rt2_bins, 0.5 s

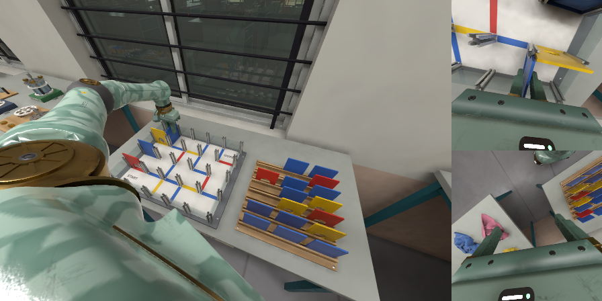R 403 -412 460, 0 0 -100, 0 100 0, 110. L 414 658 76, -1 0 -100, -33 95 0, 15. Base. Head 41 48. Camera 131 51 592, 51 44 -74, 65 -76 0

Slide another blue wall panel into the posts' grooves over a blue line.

0 128 128 128 128 128 128 0 128 128 140 128 128 128 190 128 128 128 128 128
